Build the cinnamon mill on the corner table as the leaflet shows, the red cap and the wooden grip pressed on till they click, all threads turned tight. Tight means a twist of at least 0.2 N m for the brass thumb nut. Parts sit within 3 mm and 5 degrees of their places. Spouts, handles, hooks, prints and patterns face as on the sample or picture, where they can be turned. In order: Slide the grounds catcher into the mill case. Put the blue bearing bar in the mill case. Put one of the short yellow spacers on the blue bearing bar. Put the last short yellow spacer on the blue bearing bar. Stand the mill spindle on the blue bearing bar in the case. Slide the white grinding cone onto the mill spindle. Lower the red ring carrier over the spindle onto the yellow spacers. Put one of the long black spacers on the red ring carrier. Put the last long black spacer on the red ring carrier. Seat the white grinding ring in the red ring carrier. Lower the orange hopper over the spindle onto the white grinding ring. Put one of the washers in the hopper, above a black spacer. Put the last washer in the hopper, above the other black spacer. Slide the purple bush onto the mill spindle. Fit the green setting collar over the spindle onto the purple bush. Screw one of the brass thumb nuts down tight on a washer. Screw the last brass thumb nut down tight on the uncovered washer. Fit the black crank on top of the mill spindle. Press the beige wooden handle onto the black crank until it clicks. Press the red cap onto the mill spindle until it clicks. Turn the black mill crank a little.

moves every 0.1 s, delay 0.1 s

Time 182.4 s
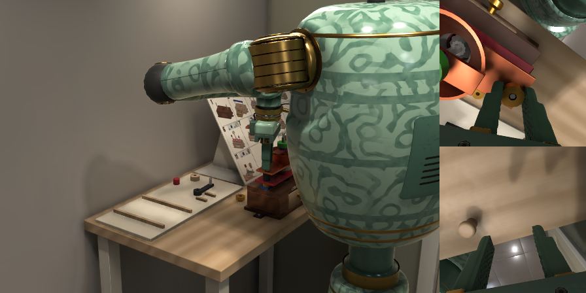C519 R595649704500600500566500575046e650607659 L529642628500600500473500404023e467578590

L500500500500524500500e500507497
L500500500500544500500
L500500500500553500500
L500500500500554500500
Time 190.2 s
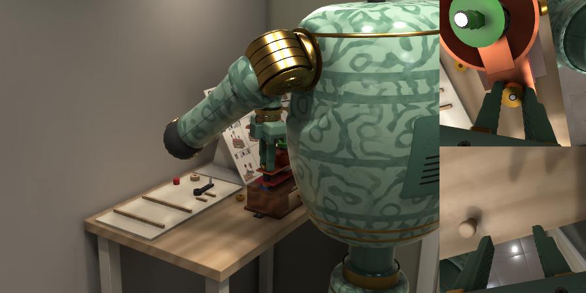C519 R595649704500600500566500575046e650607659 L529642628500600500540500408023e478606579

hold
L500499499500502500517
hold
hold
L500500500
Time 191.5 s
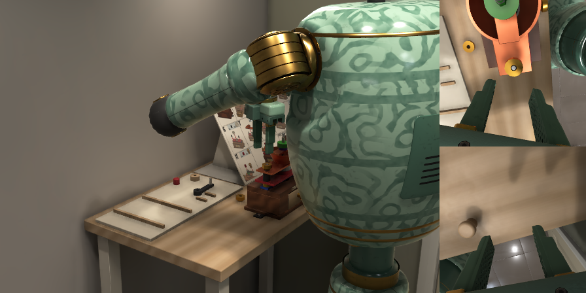C519 R595649704500600500566500575046e650607659 L526627625500600501554500416040e470594583

L488463490499482500500e481460500
L487463491499482500500
L486463490500482500500
L485464490500482500500
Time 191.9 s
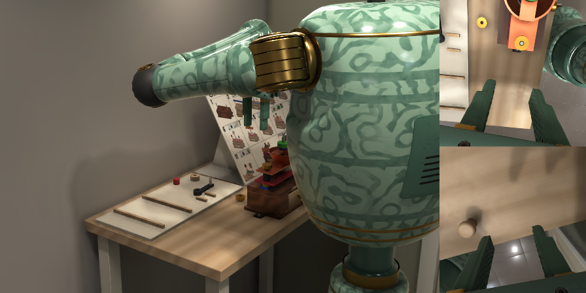C519 R595649704500600500566500575046e650607659 L520611621500600501575500434040e462577583

L483465491499482500500
L478471492499482500500
L474481493500482500500
L476502498500482500500
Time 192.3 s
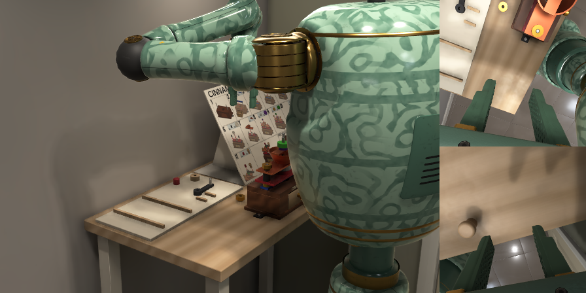C519 R595649704500600500566500575046e650607659 L511597617500600501590500457040e455561576

L482524504499483500500
L488536507499483500500
L491538508500482501500e502530495
L492538508501482501500e503530495
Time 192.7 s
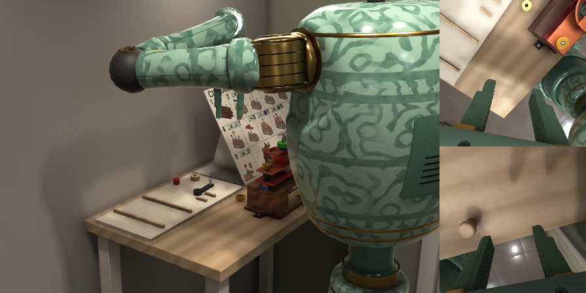C519 R595649704500600500566500575046e650607659 L504608619500600500599499484040e452565569

L493538508501483500500
L493538508500483500500
L493538508500482500500
L494538509501482501500
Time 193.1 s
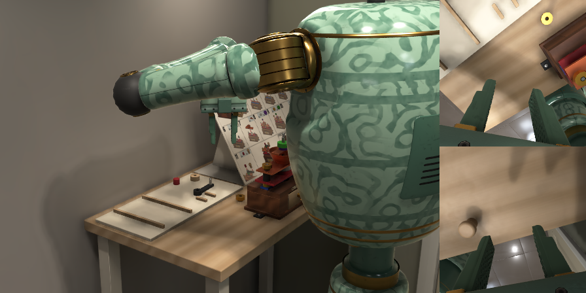C519 R595649704500600500566500575046e650607659 L500625623500600499599500511040e454578567

L496538510501482501500
L498537512501483500500
L500537514501483500500
L504536516501482500500
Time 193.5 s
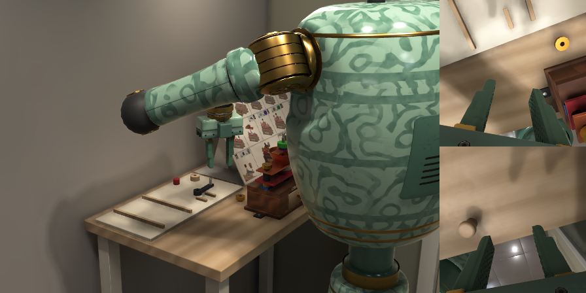C519 R595649704500600500566500575046e650607659 L499643627500600500593500538040e458588567

L508534518501482500500
L514530521501482500500
L518526524500482500500
L521520525501483501500e525516523
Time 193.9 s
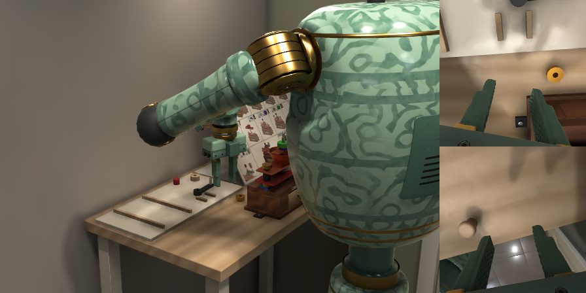C519 R595649704500600500566500575046e650607659 L503657636500600499578500562040e465596572

L524514524501484501500
L521508519501488500500
L515504514501492500500
L508501507501495500500
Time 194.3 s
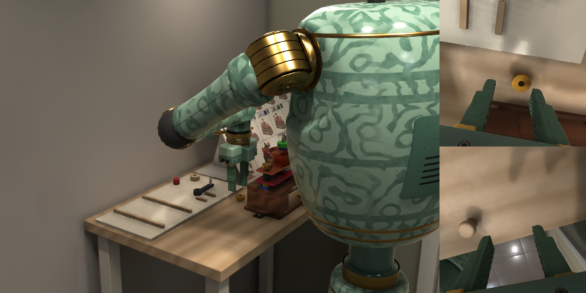C519 R595649704500600500566500575046e650607659 L512663645500600500563501577040e475601582

L503499502
hold
hold
L500502500500497500500
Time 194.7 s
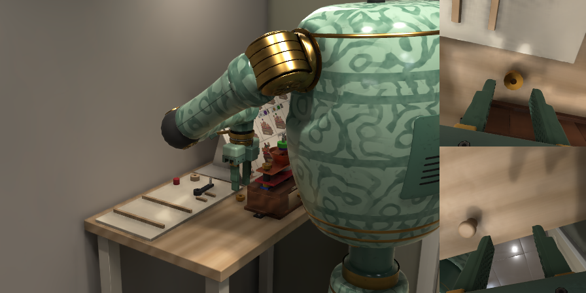C519 R595649704500600500566500575046e650607659 L513663646500600500561500579040e477602584

L500505500500494500500
L500508500500489499500
L500510500500485499500
L500511500500486500500
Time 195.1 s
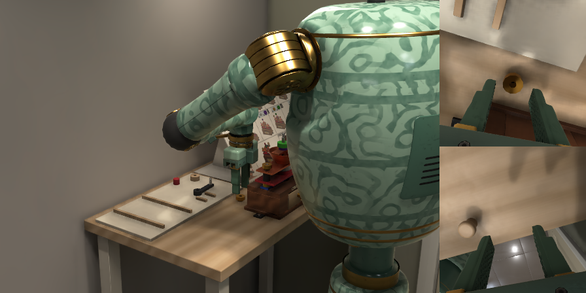C519 R595649704500600500566500575046e650607659 L513666646500600500550500587040e477603583

L500510500500490500500
L500510500500495500500
L500511500
L501507499
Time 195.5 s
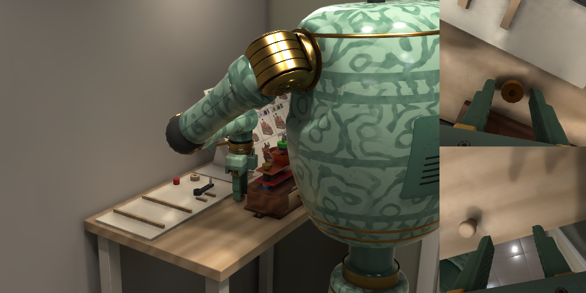C519 R595649704500600500566500575046e650607659 L513671647500600500539500592040e479605583

hold
L500500500
hold
L500500500500500500460
hold
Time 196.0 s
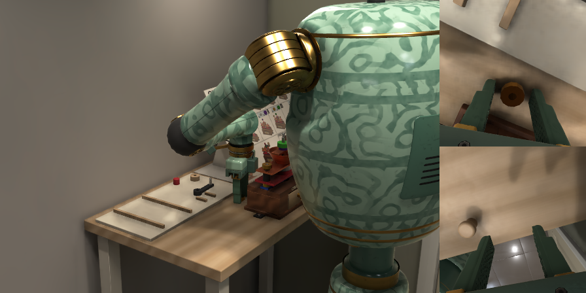C519 R595649704500600500566500575046e650607659 L513673647500600500539500592040e480606583

hold
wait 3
L500498500
L499492502500498500500
L499484506500496500500
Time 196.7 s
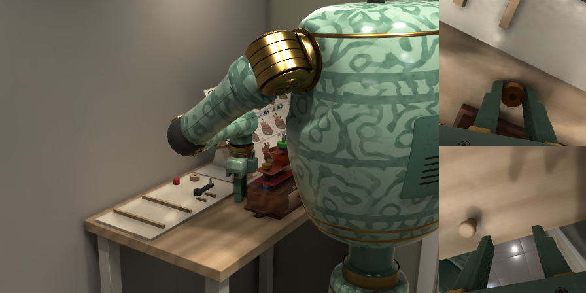C519 R595649704500600500566500575046e650607659 L513672647500600500539500592024e480605583

L500474515500492500500
L503465523500488500500
L510461525500485500500
L518460524500484500500
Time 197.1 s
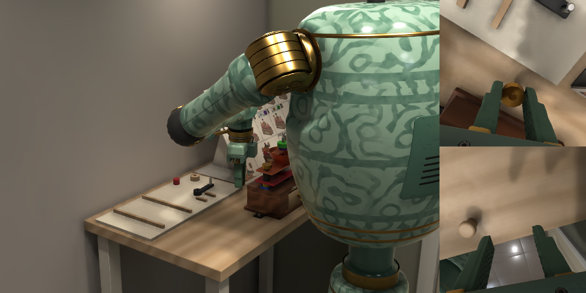C519 R595649704500600500566500575046e650607659 L513662653500600500527500596024e480600588

L525461521500485500500
L530462518500485501500
L534465514500484501500
L537467512500484500500
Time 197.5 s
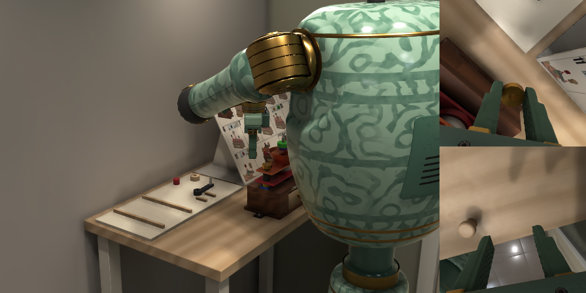C519 R595649704500600500566500575046e650607659 L524644663500600500503500600024e486590600

L539469509500484499500
L541473503500484499500
L541483493500485500500
L537493484500486500500
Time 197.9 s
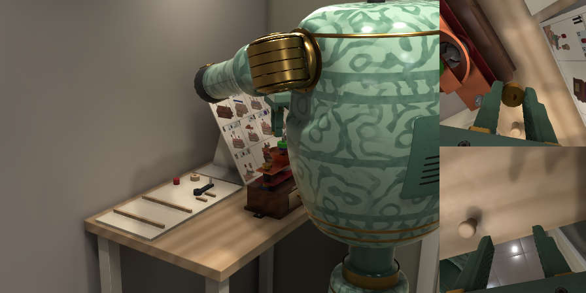C519 R595649704500600500566500575046e650607659 L541631666500600500478500598024e496581609

L525501482500489500500
L512506485500493499500
L504505491
hold
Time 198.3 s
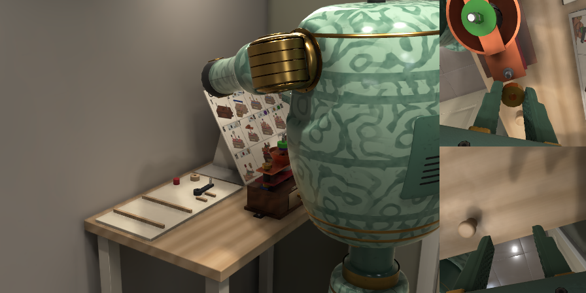C519 R595649704500600500566500575046e650607659 L553631660500600501463499593024e498580611

hold
hold
L499507499
L499515499
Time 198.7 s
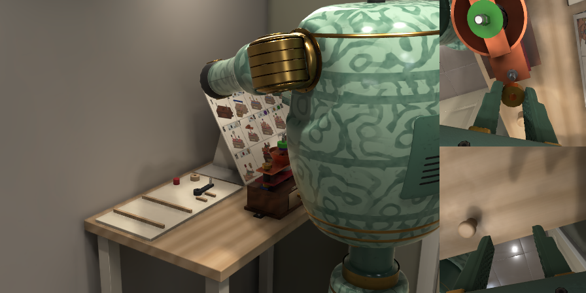C519 R595649704500600500566500575046e650607659 L553631659500600500462500593024e498580611

L499515499
L500511499
L500510499e504510498
L500509500
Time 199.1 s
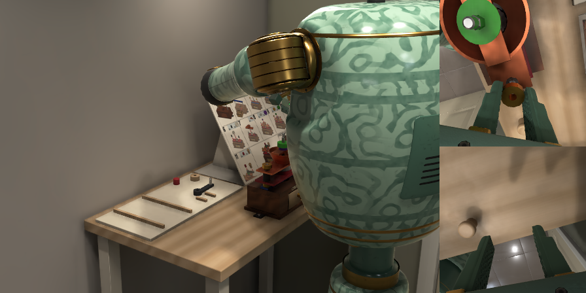C519 R595649704500600500566500575046e650607659 L552638659500600500462500593024e498584609

L500507500
L500506499
hold
hold
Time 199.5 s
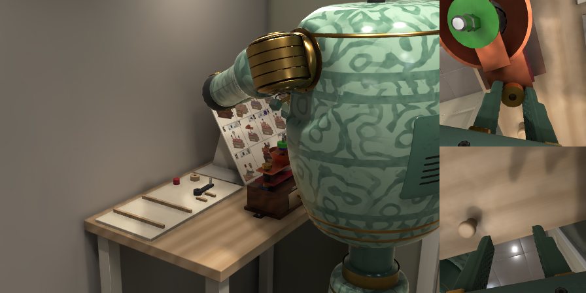C519 R595649704500600500566500575046e650607659 L553641659500600500462500593024e499587608

hold
hold
L500500500500503501500
L500500500500521501500
L500500500500541500500
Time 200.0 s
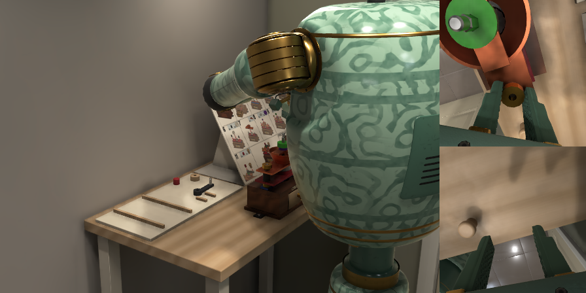C519 R595649704500600500566500575046e650607659 L553641659500600500468500595024e500587608

L500500500500550500500
L500500500500551500500
L500500500500551500500
L500500500500551500500
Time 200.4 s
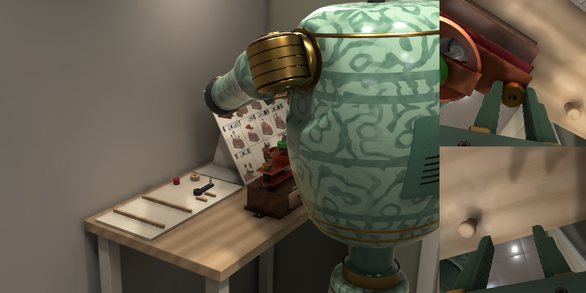C519 R595649704500600500566500575046e650607659 L553641659500600500542500591024e500589608

L500500499500551500500e503509497
L500500499501550500500
L500500499500551500500
L500500499500551500500
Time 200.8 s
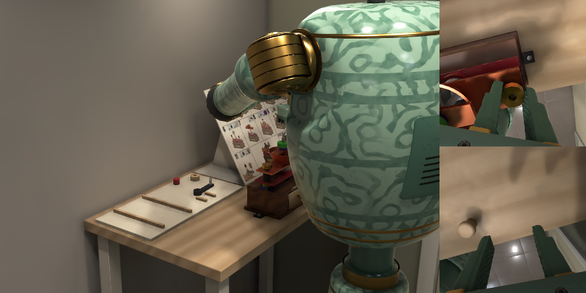C519 R595649704500600500566500575046e650607659 L553641659500600500594500535024e502593607

L500500499500551500500
L500500499500551500500
L500500499500551500500e504508496
L500500499500551500500
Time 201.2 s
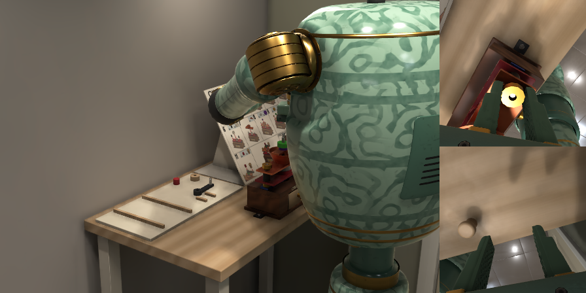C519 R595649704500600500566500575046e650607659 L553641659500600500591500459024e503595606

L499500499500551500500
L499500499500548500500
L499500499500537500500
L499500499500526500500
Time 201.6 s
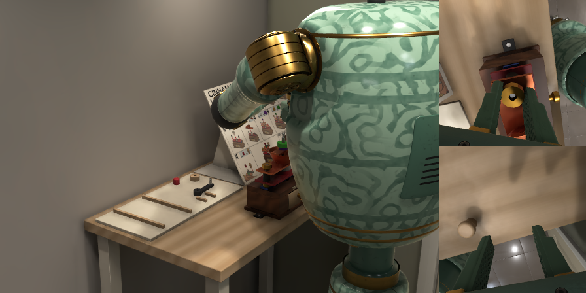C519 R596649704500600500566500575046e650607659 L553641659500600500539500408024e504597605

L499500500500521500500
L501499500500520500500e522523490
L501499500500515500500e554546477
L499500499e549535479
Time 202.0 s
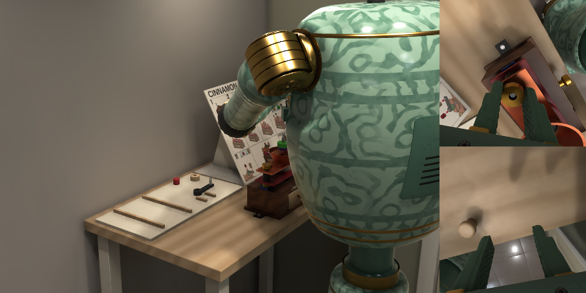C519 R595649704500600500566500575046e650607659 L553641659500600500508500400024e508602603

L499501499e522513490
hold
hold
L499501499500500500510
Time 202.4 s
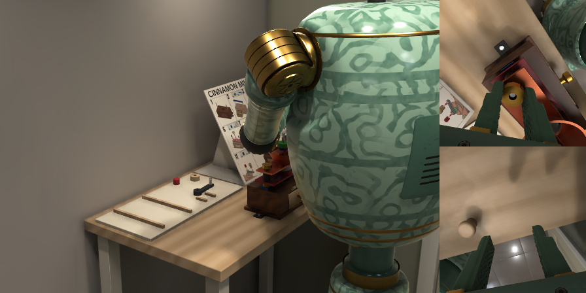C519 R595649704500600500566500575046e650607659 L553641659500600500505500400023e521610598

L499501499500500500508
L500500499500497500500
L501499500500478500500e484493505
L501499500501457500500e468482512
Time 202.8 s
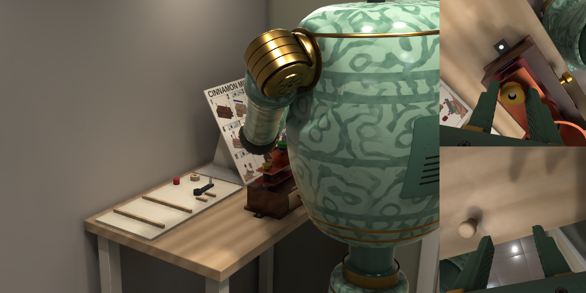C519 R595649704500600500566500575046e650607659 L553641658500600499511499401031e521611598

L499499500500448500500e467478512
L499499499500445499500
L500500499500444499500
L501499500500446500500
